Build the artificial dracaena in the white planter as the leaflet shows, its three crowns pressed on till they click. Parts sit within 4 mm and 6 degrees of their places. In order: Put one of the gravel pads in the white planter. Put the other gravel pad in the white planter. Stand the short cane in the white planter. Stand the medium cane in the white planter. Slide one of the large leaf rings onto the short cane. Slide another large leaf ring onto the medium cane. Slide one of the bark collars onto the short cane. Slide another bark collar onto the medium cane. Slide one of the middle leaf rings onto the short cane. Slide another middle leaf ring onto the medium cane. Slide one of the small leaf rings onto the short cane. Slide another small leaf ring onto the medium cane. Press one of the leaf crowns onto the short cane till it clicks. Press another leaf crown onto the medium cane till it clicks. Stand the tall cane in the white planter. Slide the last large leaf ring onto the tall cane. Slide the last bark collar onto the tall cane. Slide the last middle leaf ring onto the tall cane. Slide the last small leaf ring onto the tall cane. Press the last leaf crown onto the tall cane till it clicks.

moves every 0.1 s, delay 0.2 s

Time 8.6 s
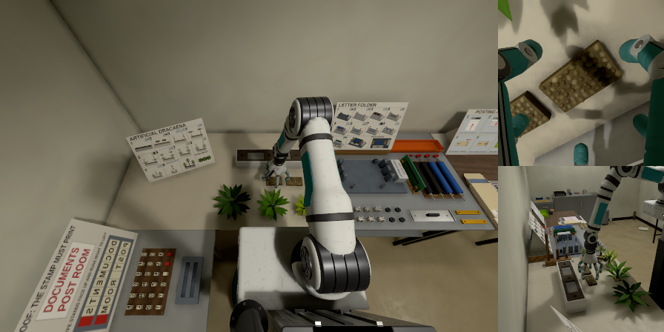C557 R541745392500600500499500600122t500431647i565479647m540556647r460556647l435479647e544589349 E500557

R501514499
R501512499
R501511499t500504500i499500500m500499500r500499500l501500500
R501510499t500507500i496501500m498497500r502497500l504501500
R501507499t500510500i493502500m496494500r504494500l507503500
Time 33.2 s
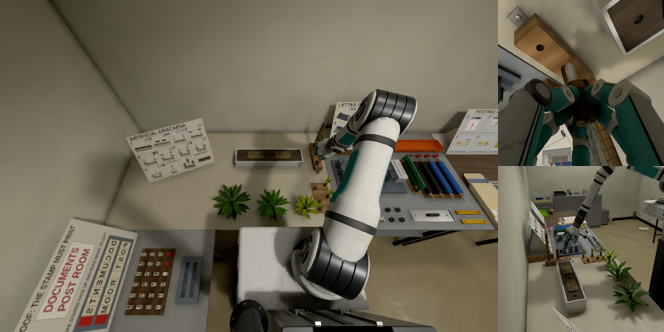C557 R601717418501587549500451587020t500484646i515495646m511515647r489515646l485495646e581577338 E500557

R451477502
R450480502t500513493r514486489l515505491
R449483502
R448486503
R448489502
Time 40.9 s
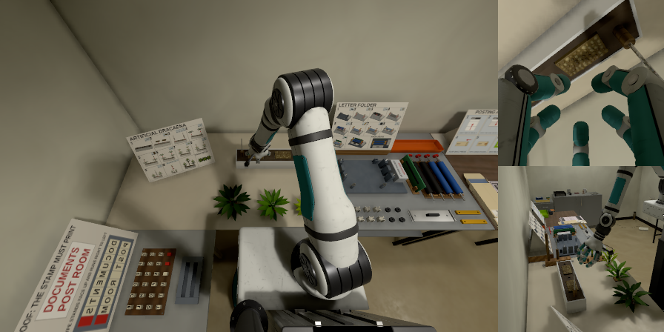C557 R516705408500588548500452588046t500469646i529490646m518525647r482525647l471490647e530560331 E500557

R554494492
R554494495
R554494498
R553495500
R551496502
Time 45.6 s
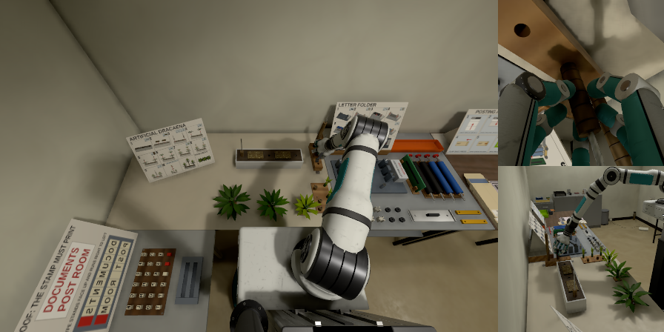C557 R612736435499587549500451587028t500479647i521493647m513518647r487518647l479493647e585603344 E500557

Rt500502499i498501499m497496498r503496498
Rt500507496i492503495m493490494r508490494l510503495
Rt500512494i486505492m489485490r512484490l516505491
Rt500514492i482506489m487482487r513482488l519506488
hold
Rl517506489
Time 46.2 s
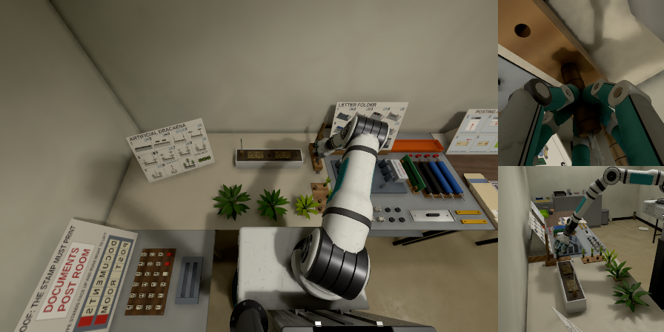C557 R612736435499587549500451587020t500483647i515495646m511515647r489515647l485495647e585603344 E500557

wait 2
R500487499
R499475499
R499467499500500500500
R496467498
R486467496
R473469493m486483488
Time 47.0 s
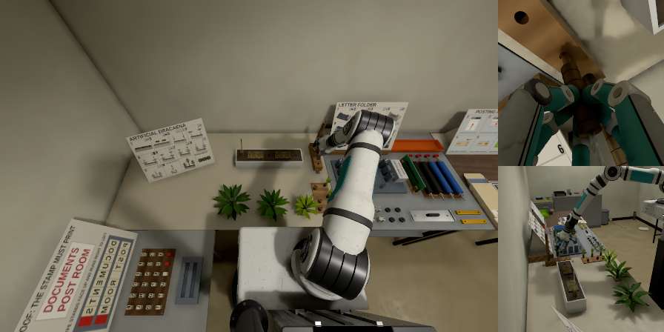C557 R612728435500587549500451587020t500484646i515495646m511515647r489515647l485495647e584596343 E500557

R460472490
R452477488
R448483488
R449489488
R457498489
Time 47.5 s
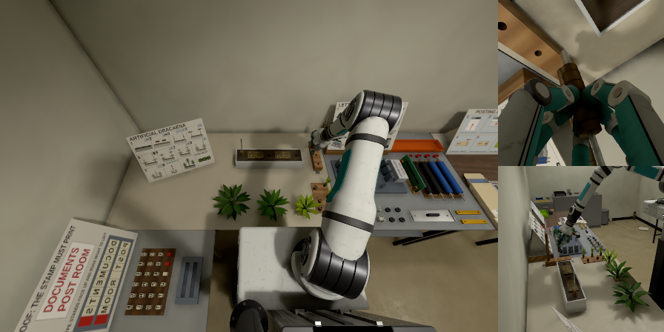C557 R596713431500587549500451587019t500484646i515495646m511515647r489515647l485495647e575578340 E500557

R468507491
R482516494
R493519497
R499513498
hold
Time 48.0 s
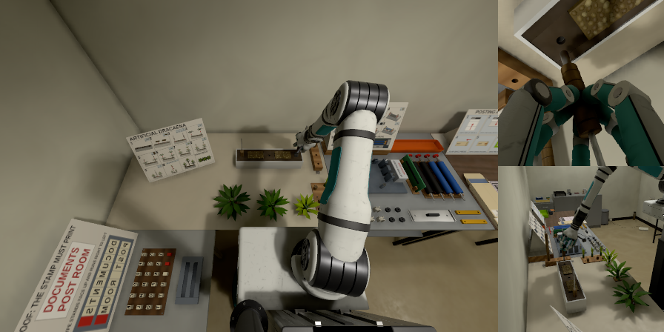C557 R576713427500588548500452588019t500484646i515495646m511515647r489515647l485495647e565574341 E500557

hold
hold
Ri484506490m485484487r513483488l516507490
hold
hold
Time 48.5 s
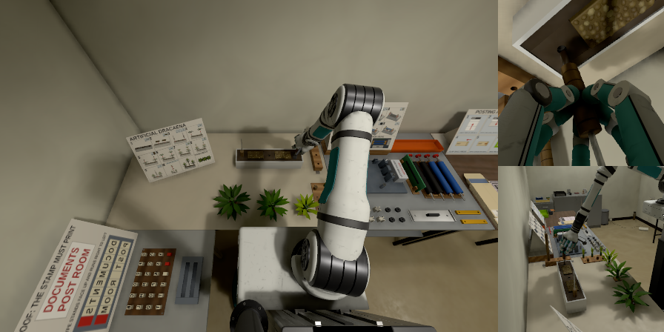C557 R576717427499587548500452587019t500484646i515495646m511515647r489515647l485495647e565576342 E500557

R501500498
hold
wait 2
R500500499
R500502499
R500504499
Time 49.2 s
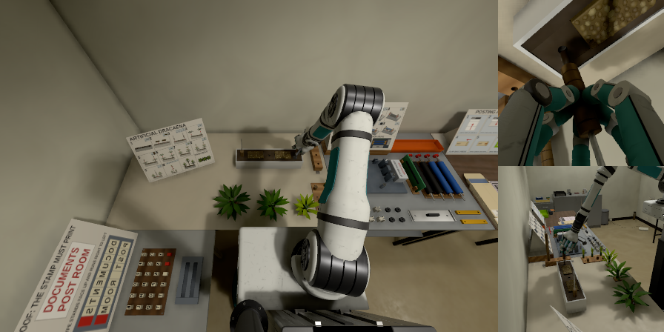C557 R576717427499587548500452587019t500484646i515495646m511515647r489515647l485496647e565576342 E500557

R500506499
R500508499
R500509499
R500506499
hold
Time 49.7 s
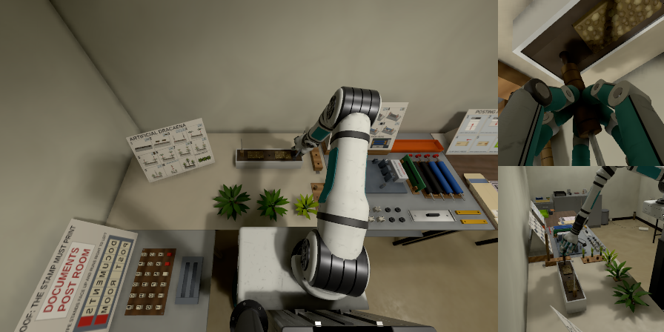C557 R576721427499588548500452588019t500484646i515495646m511515647r489515647l485496647e565579343 E500557

hold
hold
R501505499
R501510499
R500511499
R500508499
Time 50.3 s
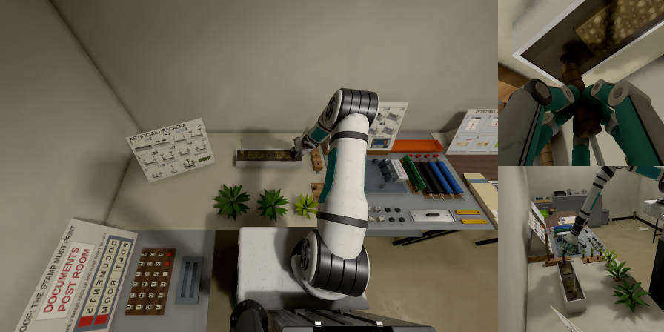C557 R576724427500588548500452588019t500484646i515495646m511515647r489515647l485496647e566582345 E500557

R500505499
R500503499t500509495i488504493m488487491r511487491l512505493
Rt500503499i496501498m496496498r504495498l504502498
Rt500499500i501500500m500501500r499500500l499500500
hold
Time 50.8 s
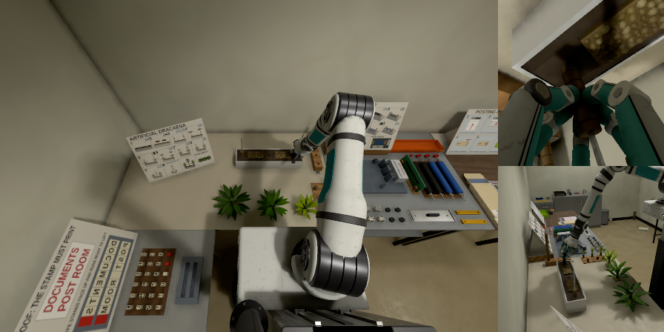C557 R576727427500587548500452587020t500484646i515495646m511515647r489515647l485495647e566584346 E500557

Rt500499499m500500499r500500499
Ri501500499m500500499r500500499l500500499
Rt500497499i503499499m501502499r499502499l498499499
Rt500493500i507498500m504505499r497505499l492497499
Rt500491501i510497501m505507499r495507499l489496500
Rt500491501i510496501m505507500r495507500l489496501
hold
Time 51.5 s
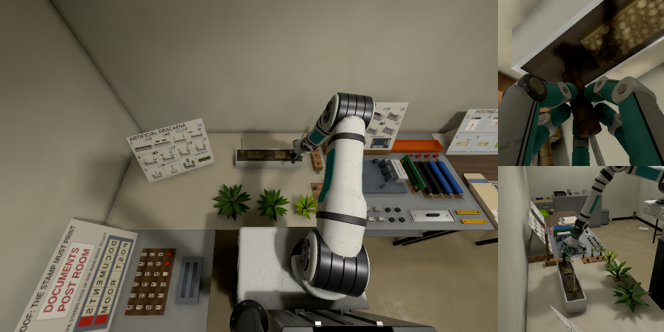C557 R576727427500587549500451587029t500478646i519494646m513518647r487518647l481494646e566585346 E500557

Rt500497500l497499500
hold
hold
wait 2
R500487494
R500474488
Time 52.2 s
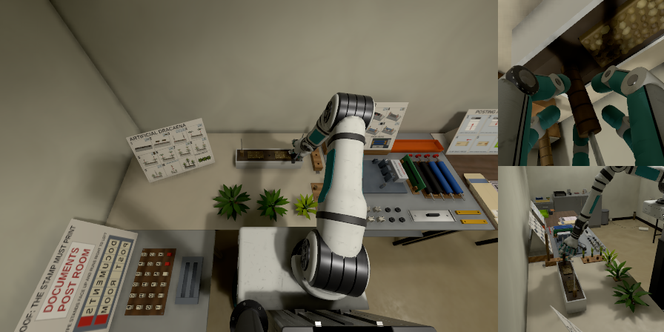C557 R576727427500587549500451587046t500469647i529490647m518525647r482525647l470490646e566585346 E500557

R501461484
R500457481t500502500i498501500m499498500r502498500l501500500
R499461481499500500500t500505500i495502500m497495500r504495500l504501500
R496470480t500505500i495502500
R490476473497502501500t500505500i495502500m496495500r504495500l504502500
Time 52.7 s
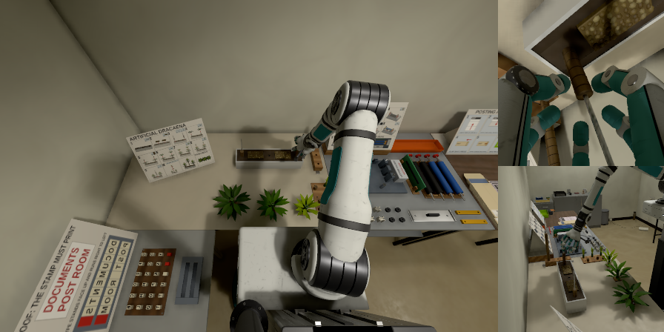C557 R576713421500587549500451587045t500470647i529490647m518525647r482525647l471490646e565571339 E500557

R482479465496503501500t500504500i495502500m497496500l505502500
R475482459496503501500t500503500
R471484455495504501500t500502499i496501498m498497498r502496498l503501499
R467486456495504501500t500501500i499500500m499499500r500499500l502501500
R465488458495504501500
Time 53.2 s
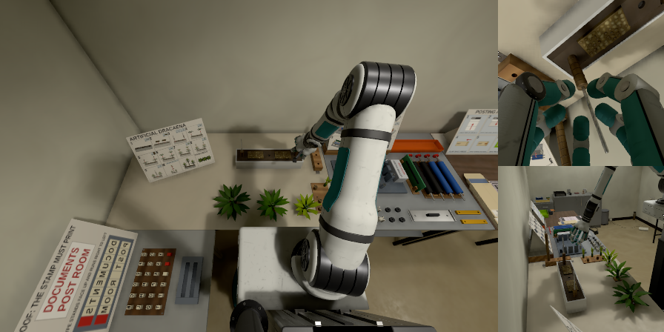C557 R569699406500590544504456590030t500477647i522493647m514519647r487519647l477493647e560555328 E500557

R466491462495504501500
R468493466495504501500l501500500
R466494468495504501500
R461494467494504502500
R457494466493504502500
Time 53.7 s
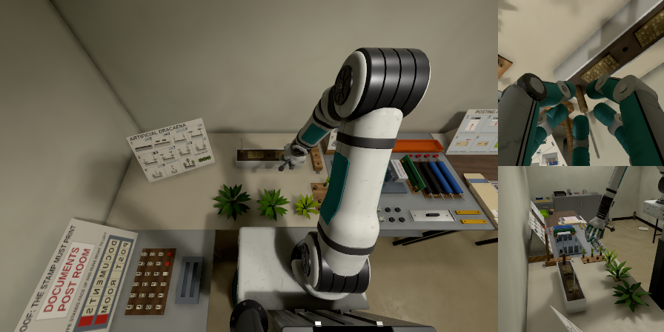C557 R552692386502593536511464592028t500478647i521493647m513518647r487518647l479494647e550544316 E500557

R455495466493505502500
R453498469493505502500
R452501472494505502500
R451503474494504502500
R450506476493504502500
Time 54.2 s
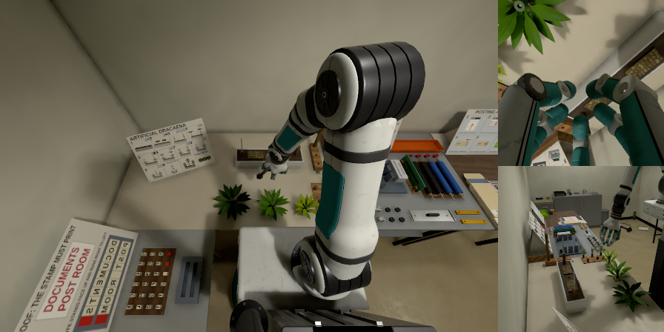C557 R529689369503597526520474594028t500478647i521493647m513518647r487518647l479493646e539538307 E500557

R450510479493505502500
R450515483494505502500
R452521486494504502500
R455528489494504502500
R460536492494505502500
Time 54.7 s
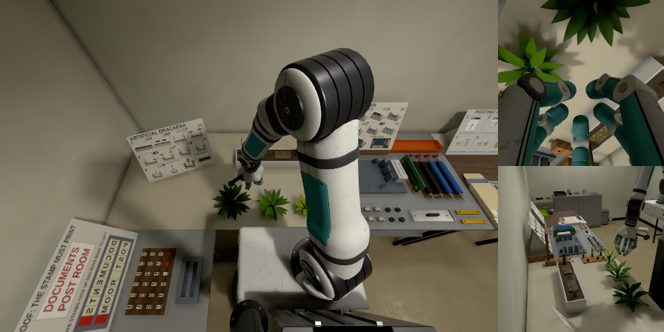C557 R502694357503599515529485594028t500478647i521493647m513518647r487518647l479493646e525542307 E500557

R467543495495505502500
R475547497495504502500
R483550498495503502500
R491548499497503502500
R497539500498502502500
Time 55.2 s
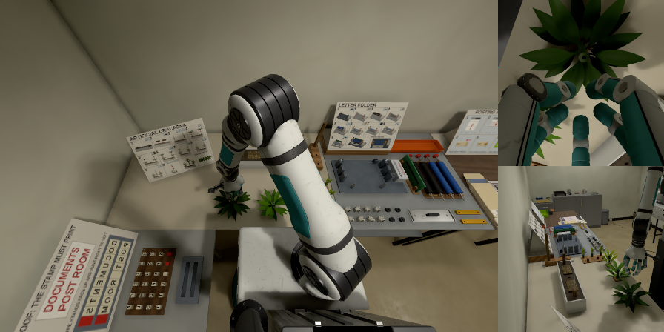C557 R482714353502600504537496593028t500478647i521493647m513518647r487518647l479493646e508558318 E500557

R500525500
R501510500
hold
R501499499
hold
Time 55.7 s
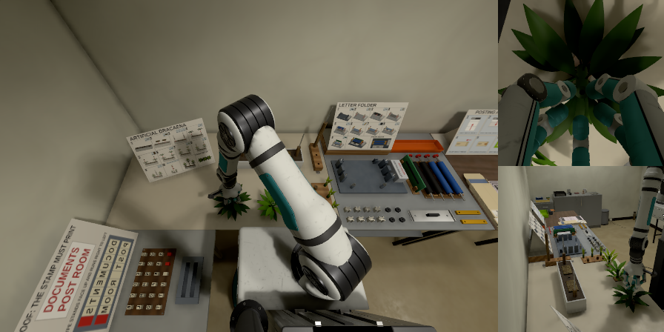C557 R480732353500600500540500592028t500478647i521493647m513518647r487518647l479493646e502573325 E500557

hold
hold
R502499499
hold
hold
R501498500
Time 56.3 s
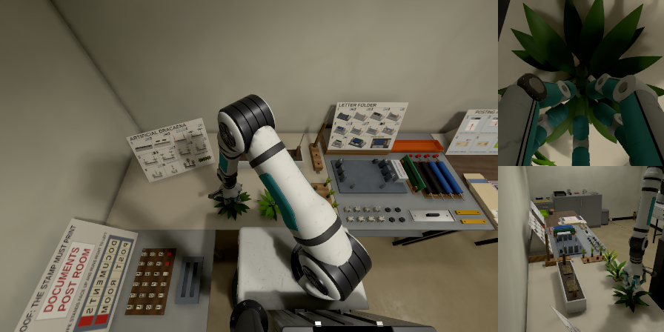C557 R480732353500600500540500592028t500478647i521493647m513518647r487518647l479493646e502573326 E500557

hold
R501500499
R500505499
R500511500
R500515500
R501515500
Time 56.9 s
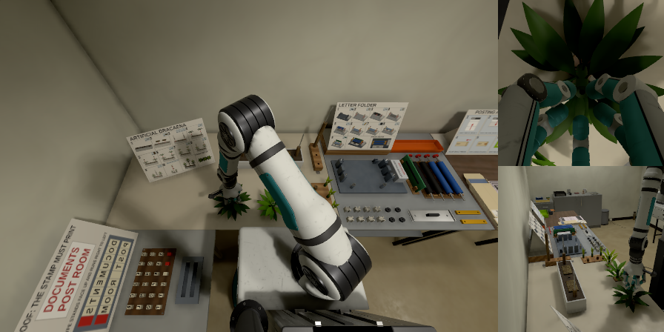C557 R480732353500600500540500592028t500478647i521493647m513518647r487518647l479493646e501573326 E500557

R501512499
R501508499
R501504499
R501501499
hold
